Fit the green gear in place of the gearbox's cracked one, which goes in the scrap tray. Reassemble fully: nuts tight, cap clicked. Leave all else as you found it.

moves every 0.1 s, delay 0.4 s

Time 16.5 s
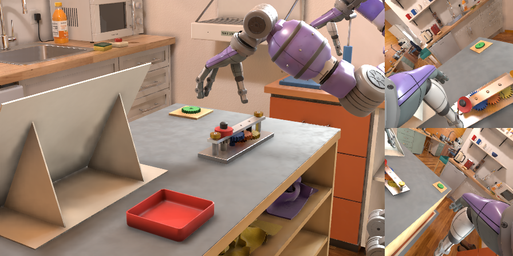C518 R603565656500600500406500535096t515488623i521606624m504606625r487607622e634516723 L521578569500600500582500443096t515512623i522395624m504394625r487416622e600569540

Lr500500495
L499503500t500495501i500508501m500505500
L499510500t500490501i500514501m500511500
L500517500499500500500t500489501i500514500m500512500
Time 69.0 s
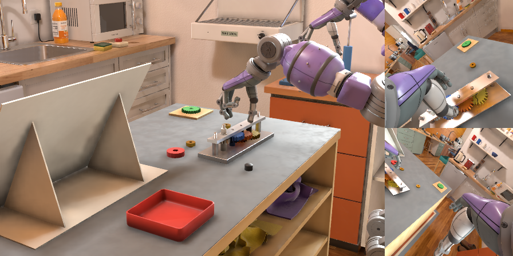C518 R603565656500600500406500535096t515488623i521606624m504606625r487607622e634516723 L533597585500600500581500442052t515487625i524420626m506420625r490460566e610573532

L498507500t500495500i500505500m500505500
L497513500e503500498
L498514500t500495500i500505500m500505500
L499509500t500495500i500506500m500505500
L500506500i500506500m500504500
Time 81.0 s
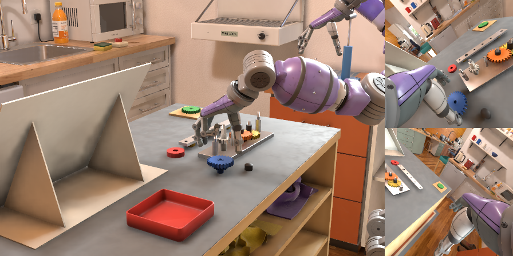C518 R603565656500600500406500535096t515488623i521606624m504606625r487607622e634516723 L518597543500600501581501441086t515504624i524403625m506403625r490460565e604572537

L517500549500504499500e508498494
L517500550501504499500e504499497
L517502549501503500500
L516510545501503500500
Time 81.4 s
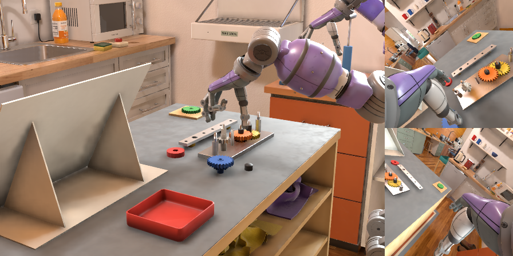C518 R603565656500600500406500535096t515488623i521606624m504606625r487607622e634516723 L524590560499600500578500437086t515504624i524403625m506403625r490460566e608571534

L513517539501503500500
L508521525500503499500
L504521512500502499500
L501515504
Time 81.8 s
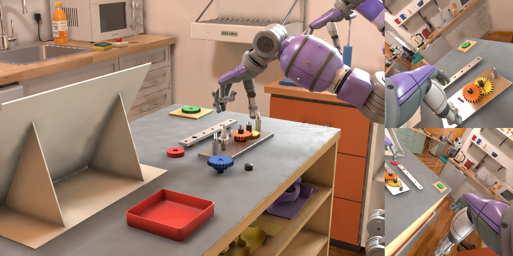C518 R603565656500600500406500535096t515488623i521606624m504606625r487607622e634516723 L532591581499600500575500434086t515504624i524403625m506403625r490460566e609572533

L500507500
L500503499
L500502500
hold
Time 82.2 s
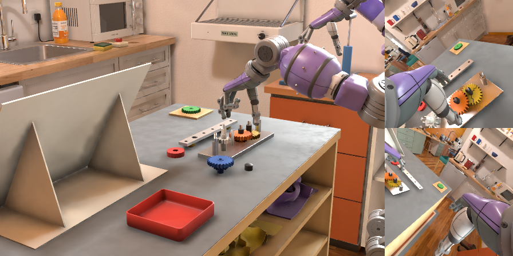C518 R603565656500600500406500535096t515488623i521606624m504606625r487607622e634516723 L534599588500600500573499432086t515504624i524403625m506403625r490460566e610574533

L500500500
hold
hold
L500506500t500495500i500505500m500505500
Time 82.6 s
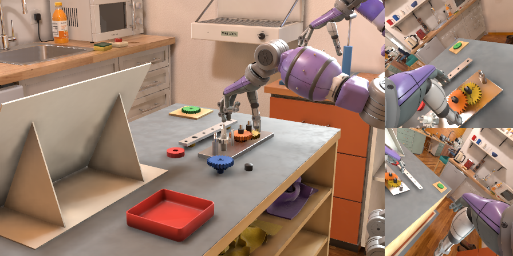C518 R603565656500600500406500535096t515488623i521606624m504606625r487607622e634516723 L534600588500600500573500431086t515504624i524403625m506403625r490460566e610574533

L500512500
L500514500t500495500i500505500m500505500
L500514499t500495500i500505500m501505500
L500512500t499495500i500505500m501505500
L500509500t499495500i500505500m500505500
L500506500t500496500i500505500m500505500
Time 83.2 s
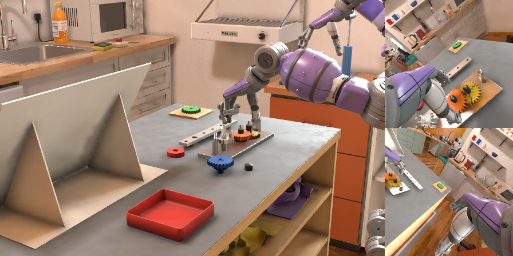C518 R603565656500600500406500535096t515488623i521606624m504606625r487607622e634516723 L534604588500600500573500431077t515499624i524407625m506407625r490460566e611575533

L500503500t500496500i500505500m500505500
Lt500496500i500505500m500505500
L500501500t500501500i500505500m500505500
Lt500501500i499500500m500505500
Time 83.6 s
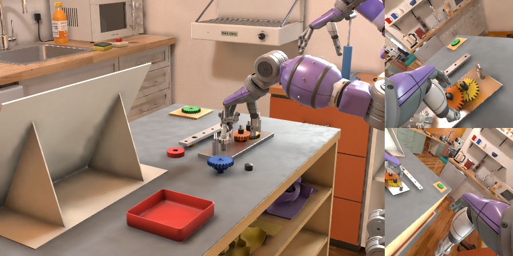C518 R603565656500600500406500535096t515488623i521606624m504606625r487607622e634516723 L534608588500600500573500431066t515494624i524413625m506413625r490460566e612575532

Lt500495500i499502500m500502500
Lt501487500i499503500m500502500r500500497
Lt501482499i500506500m500504499
Lt501484499m500506499r500500497
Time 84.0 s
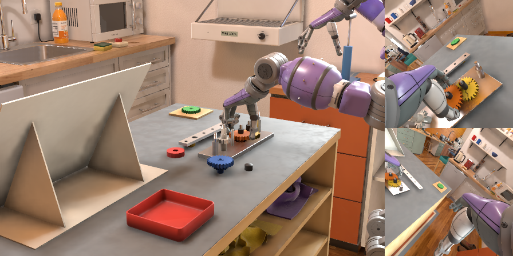C518 R603565656500600500406500535096t515488623i521606624m504606625r487607622e634516723 L534609588500600500573500431060t515494624i524418625m506419625r490460566e612575532

Li499508499m500508498r500500497
hold
L499498501i499508499r500500497
L500494500t500485499r500500497
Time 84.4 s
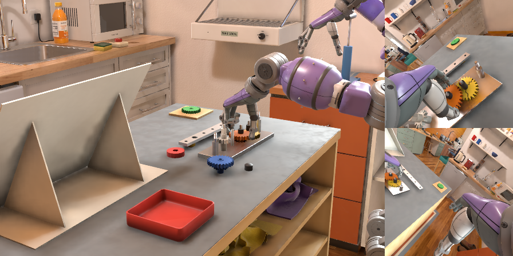C518 R603565656500600500406500535096t515488623i521606624m504606625r487607622e634516723 L534609588500600500573500431057t515490625i524418626m506418626r490460563e612575532

L500488500
L500482500r500499497
L500475500
L501469502
L506469512500499500500r500499499
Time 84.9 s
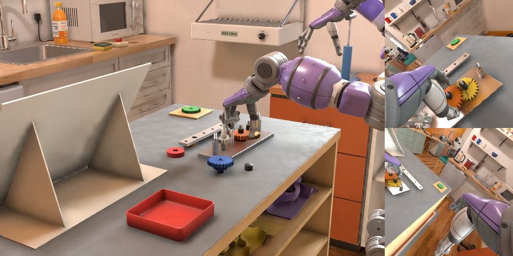C518 R603565656500600500406500535096t515488623i521606624m504606625r487607622e634516723 L534607588500600500573500431057t515491625i524419625m506419625r490460559e611575532

L511471524500498500500
L517482535500497500500
L522492544500496500500
L524499547500496500500
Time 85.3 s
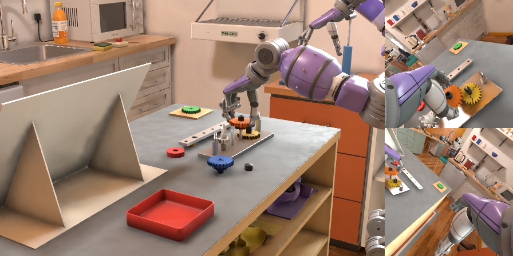C518 R603565656500600500406500535096t515488623i521606624m504606625r487607622e634516723 L535596589500600500573500432057t515491625i524419625m506419625r490459557e608574534

L523502546500497500500
L522511543500497500500
L519522538501496500500
L513535527501496499500
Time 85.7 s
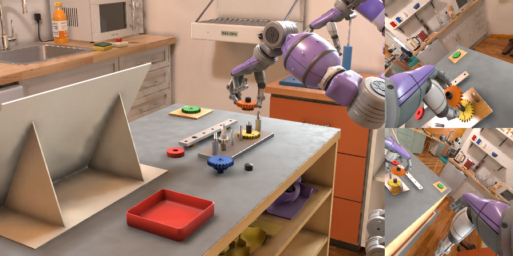C518 R603565656500600500406500535096t515488623i521606624m504606625r487607622e634516723 L543590605500600500576500435057t515491625i524419625m506419625r490458556e602577540

L508542515500497499500
L504538506500498500500
L502528502500498500500
L500515500
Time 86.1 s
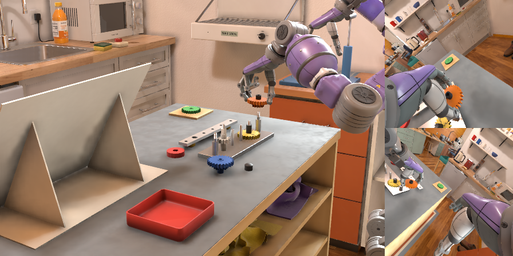C518 R603565656500600500406500535096t515488623i521606624m504606625r487607622e634516723 L552596622500600500580500440057t515491625i524419625m506419625r490458556e598583546

L500507500
L500503500
hold
L500500500
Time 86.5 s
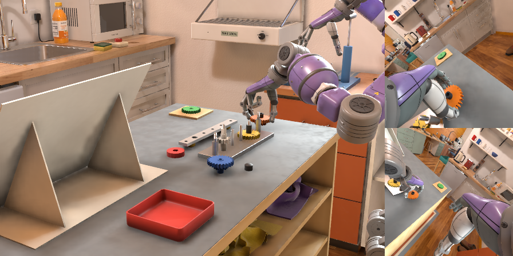C518 R603565656500600500406500535096t515488623i521606624m504606625r487607622e634516723 L553611625501600500582499443057t515491625i524419625m506419625r490458556e601588546

hold
Lt500489499i499505499m500505499r500499500
L500501500t500496500i500502500m500502500r500499500
L500502500t500501500i500499500m500499500r500501500
Lt500501500i500499500m500499500r500501500
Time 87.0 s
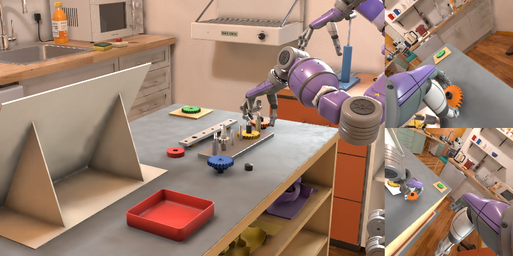C518 R603565656500600500406500535096t515488623i521606624m504606625r487607622e634516723 L553612625501600500582499443057t515491625i524419625m506419625r490458556e601588546

Lt500502500i500498500m500498500
Lt500502500i500497500m500498500
Lt500505500i500493500m500493500r500500502
L500497500i500493500m500493500r500501505e499495499
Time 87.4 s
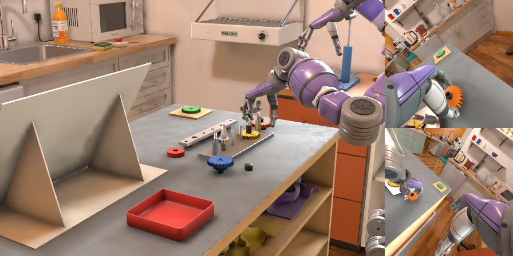C518 R603565656500600500406500535096t515488623i521606624m504606625r487607622e634516723 L553612625501600500582499443061t515493624i524417625m506417625r490458556e602588546

L500492500t500502500r500502506
L500486500r500502506
L500483500i499500500r500501505
L500488500
hold
